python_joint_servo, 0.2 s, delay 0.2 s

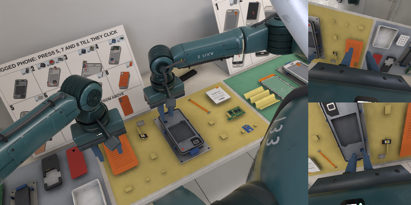R joints 79 9 -91 76 -100 84 -108, 488 15 873, 2 2 -100, 6 100 2, 19. L joints 91 55 -97 115 88 -85 55, 410 223 932, 0 0 -100, 9 100 0, 39. Torso joints 391. Base. Camera 39 223 1422, 66 -26 -70, -47 -87 -13
right.servo_j([1.386, 0.157, -1.584, 1.333, -1.746, 1.466, -1.892])
right.gripper.move(0.019)
left.servo_j([1.594, 0.961, -1.686, 2.011, 1.539, -1.479, 0.957])
left.gripper.move(0.039)
torso.move(0.391)
base.move(0.000, 0.000, 0.000)

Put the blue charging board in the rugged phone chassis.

right.servo_j([1.387, 0.342, -1.593, 1.609, -1.752, 1.482, -1.817])
